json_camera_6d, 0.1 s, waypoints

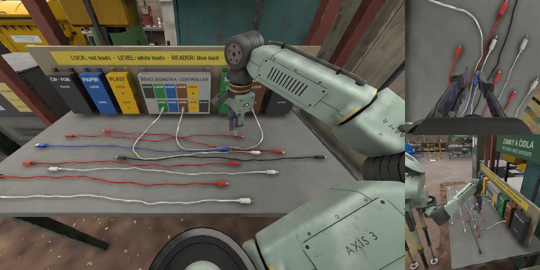R 122 -25 490, 10 71 69, 27 65 -71, 21. Base. Head 0 42. Camera 407, 0 -74 -67
{"arm": {"position": [0.122, -0.025, 0.490], "rotation": [0.958, -0.256, 0.127, 0.268, 0.651, -0.710], "gripper": 0.021}, "base": [0.000, 0.000, 0.000], "head": [0.001, 0.732]}

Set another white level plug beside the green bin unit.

{"arm": {"position": [0.159, -0.012, 0.480], "rotation": [0.989, -0.146, 0.021, 0.114, 0.666, -0.737], "gripper": 0.021}, "base": [0.000, 0.000, 0.000], "head": [0.012, 0.728]}
